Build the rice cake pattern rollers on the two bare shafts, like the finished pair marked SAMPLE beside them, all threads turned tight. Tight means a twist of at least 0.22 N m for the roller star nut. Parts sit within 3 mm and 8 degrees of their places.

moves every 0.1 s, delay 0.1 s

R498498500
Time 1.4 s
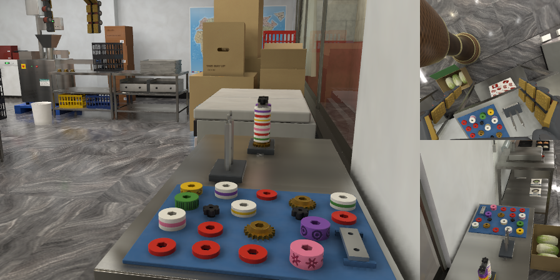C514 R404491521500600500553501585132e337354475

B502503500
B506509500
B511518500
B516528500
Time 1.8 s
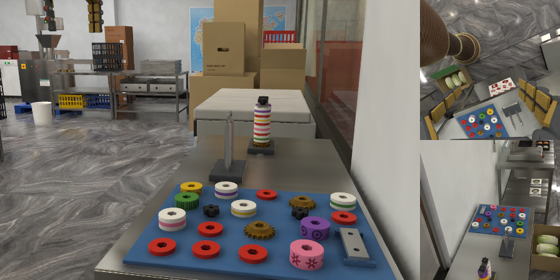C514 R407490523500600500553500585132e341354478

B521536500
B526543500
B529549500
B532553500
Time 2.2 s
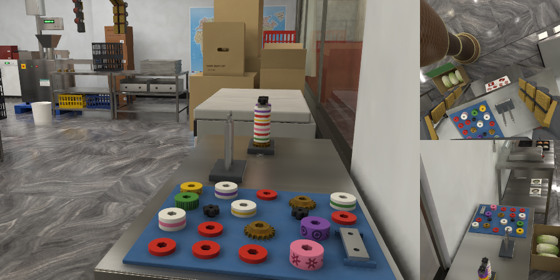C514 R424491532500600499553501585132e355354485

B534556500
R497498497 B534557500
B534556500
B533554500
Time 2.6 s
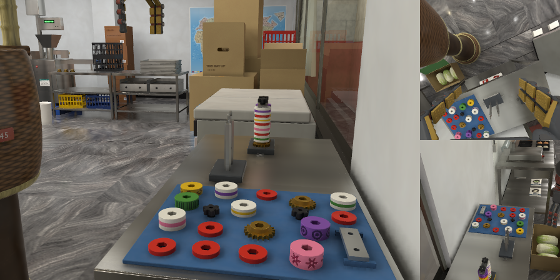C514 R450491544500600500553501585132e379354497

B530551500
B527546500
B524540500
B519532501
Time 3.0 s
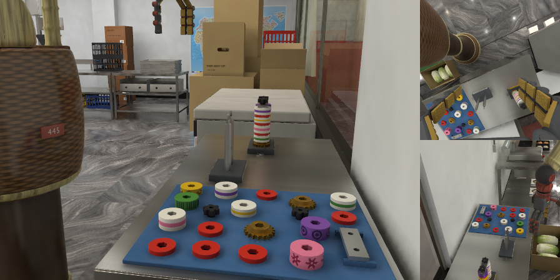C514 R472491555499600499553501585132e401354508

B514524500
B509514500
hold
hold
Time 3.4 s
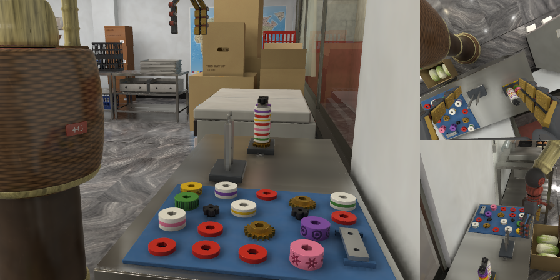C514 R481491560499600499553501585132e412353514

hold
hold
hold
hold
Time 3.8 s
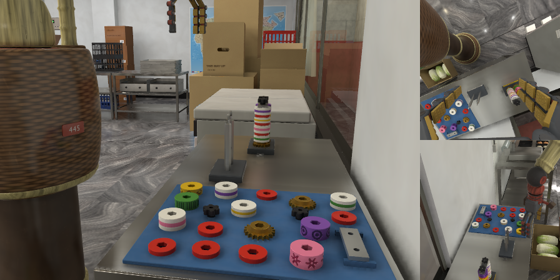C514 R480491560500600500553500585132e413354514

hold
hold
hold
hold
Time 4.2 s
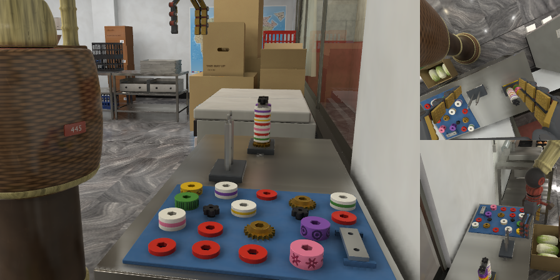C514 R480491560500600500553501585132e413354514

R500499493500498500500
R503500484501494499500
R506501471501490499500
R508501459500486499500
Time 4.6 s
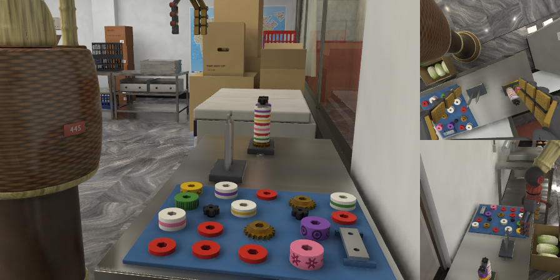C514 R482492553500600501546499589132e413353511

R509501451499483500500
R510502449499482500500
R510502450499482499500
R510502450499482499500
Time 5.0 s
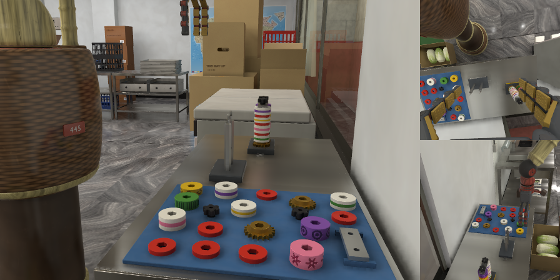C514 R487493532500600501521499598132e413352504

R510502450499482500500
R510502449499483500500
R510502449499483499500
R510502449498482499500
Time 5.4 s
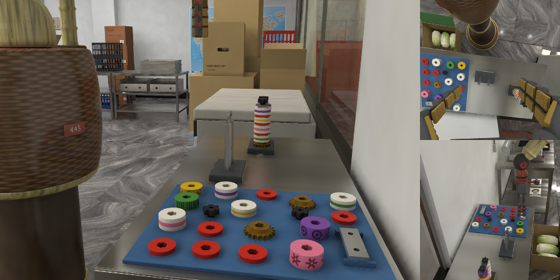C514 R491494510500600502494498600132e415353497

R510502449498482499500
R511502449499482499500
R511502449499482500500
R510502449498482500500
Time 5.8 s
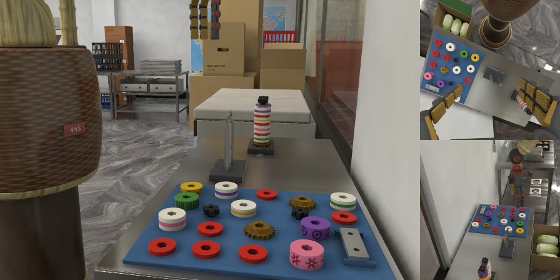C514 R496496490500600502470498595132e418354492

R510502449498483499500
R510501449498483499500
R510501449499482499500
R511501449499482499500
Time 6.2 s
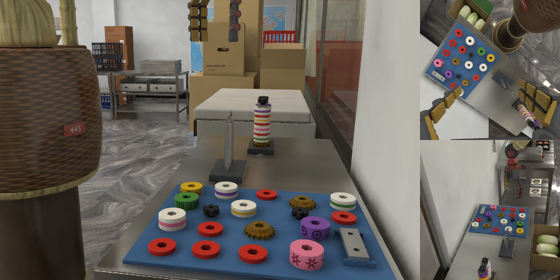C514 R501498466500600502442499582132e425357482

R511502449498482500500
R511502449498482500500
R510502449499482499500
R510502449499483499500
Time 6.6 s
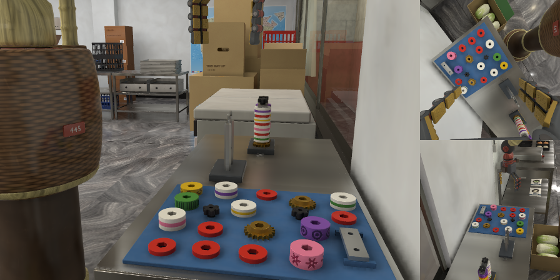C514 R506499443500600502422499563132e431361472

R510502449499483499500
R511502449498482500500
R511502449498482500500
R511502450499483499500
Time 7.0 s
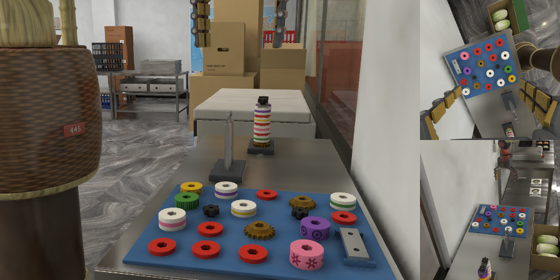C514 R510501424499600501410499543132e435365464

R509501454499484499500
R507500460499486499500
R505500472499490499500
R503499484499494500500
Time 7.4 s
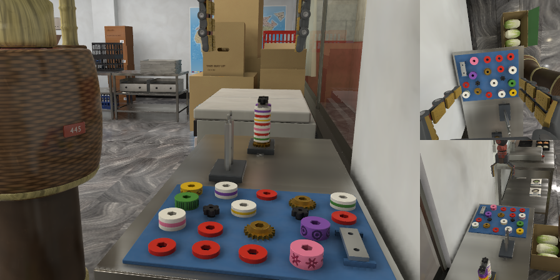C514 R514502405500600501402499521132e440372453

R500499494
hold
hold
hold
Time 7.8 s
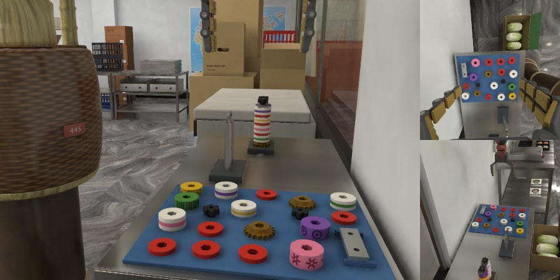C514 R514502403499600501402499518132e441373451

hold
hold
R498498499
R497497499
hold
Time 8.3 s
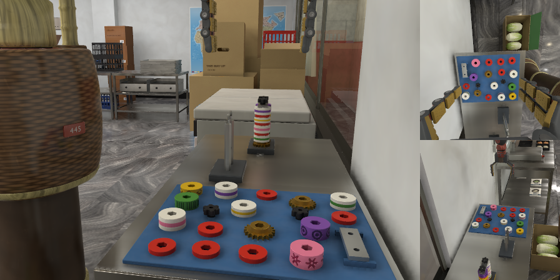C514 R515502402499600500402499518132e441373451

hold
hold
hold
R499506501500500499460
R500515503500501499460
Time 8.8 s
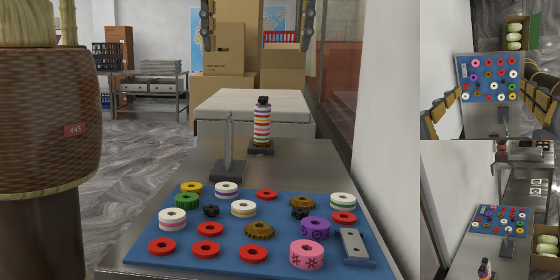C514 R514502402500600500402500518132e441373451

R501530506500502500460
R503541508499503500500
R502550510499504500460
R503552511500504499460
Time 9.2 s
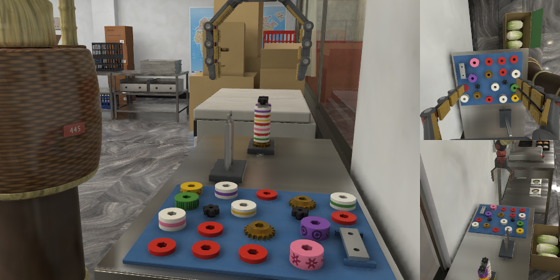C514 R515514405499600500402499521119e446379450

R503552512500503499460
R502551511500503499460
R502551510500504499460
R502552511500504499466
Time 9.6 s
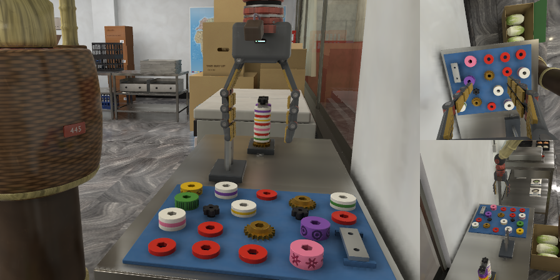C514 R517538409499600500403499526083e455391447

R502550510499503499500
R502545508499503499500
R501539505
R500531503
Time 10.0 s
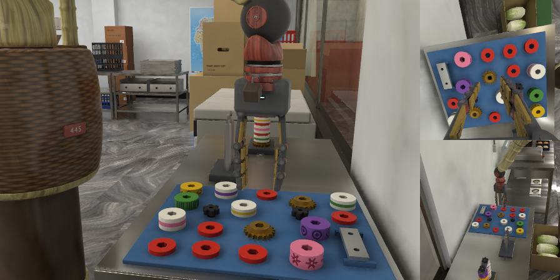C514 R519560414500600500405500531049e463406446

R499520501
R498511501
R499503500
R499499500
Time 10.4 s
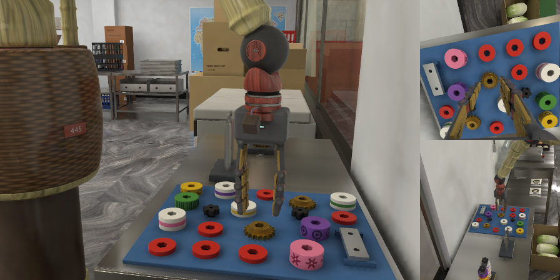C514 R519571415500600500405500531049e466414445

hold
hold
R499502500
R499507500
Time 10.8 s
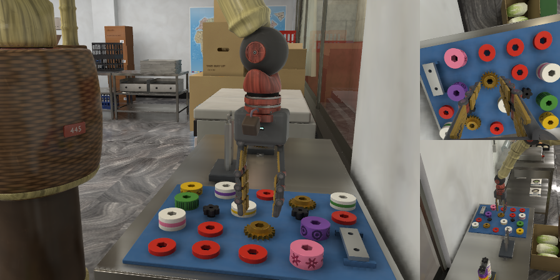C514 R519572415500600500405500531049e466415444

R499512501
R499515501
R499511500
R499506500500500500500
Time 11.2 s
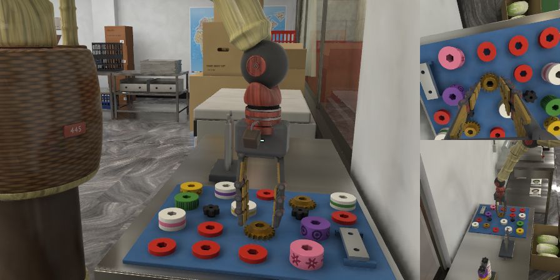C514 R520577415500600500405500531049e468419444

hold
hold
R498498500500500500460
R498498500500500500460
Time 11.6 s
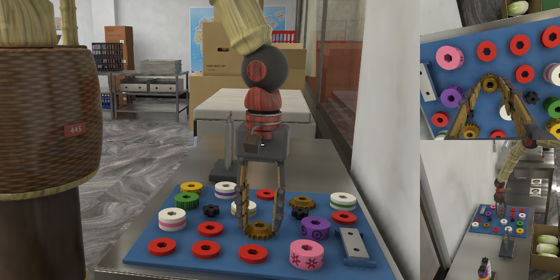C514 R520578415500600500405500531049e468421444

R499498500500500500460
hold
hold
R498499499500500499460
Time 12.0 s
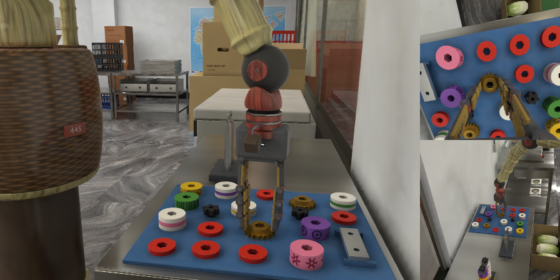C514 R520578415499600500405500531041e468421444

R498498499500500499463
hold
hold
hold
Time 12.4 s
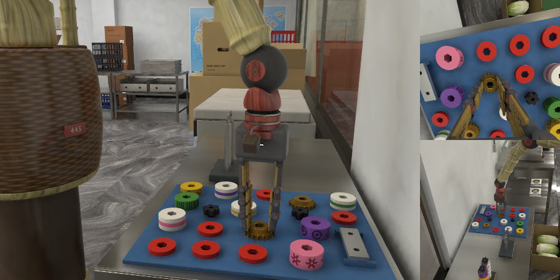C514 R520578415500600500405500531035e468421444

R499497500
R499491500
R499483501
R498469505
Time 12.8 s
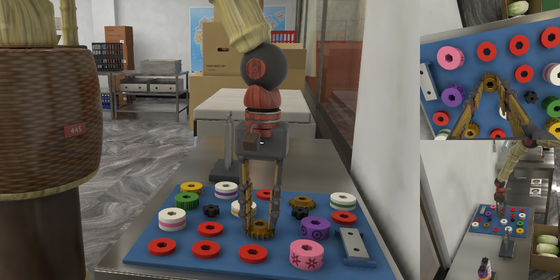C514 R520577415500600500405500531035e468420444

R497459512
R496459526501499500500
R494467540501498501500
R494472546500498501500
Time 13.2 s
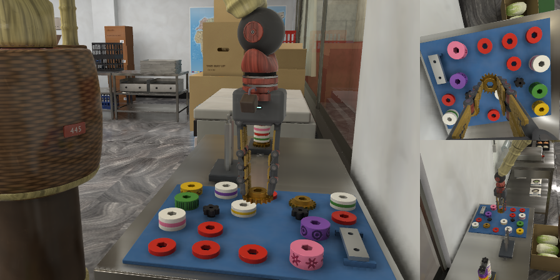C514 R519561423501600500405501530035e464406449

R495473547500498501500
R495474547501498500500
R494474546501498500500
R494473546501498500500
